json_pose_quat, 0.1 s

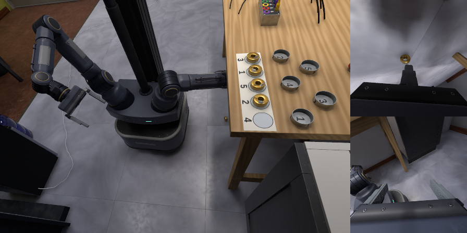R 351 -42 699, 18 78 -60, 93 -34 -17, 110. L -148 567 102, 55 -29 -78, 82 36 44, 0. Camera 725 459 1284, -53 -22 -82, -17 97 -15
{"right": {"position": [0.351, -0.042, 0.699], "rotation": [0.316, -0.752, -0.482, -0.320], "gripper": 0.110}, "left": {"position": [-0.148, 0.567, 0.102], "rotation": [0.326, 0.563, 0.758, 0.048], "gripper": 0.000}}

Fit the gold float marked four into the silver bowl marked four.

{"right": {"rotation": [0.316, -0.752, -0.481, -0.320]}, "left": {"position": [-0.148, 0.565, 0.104], "rotation": [0.337, 0.559, 0.757, 0.038]}}
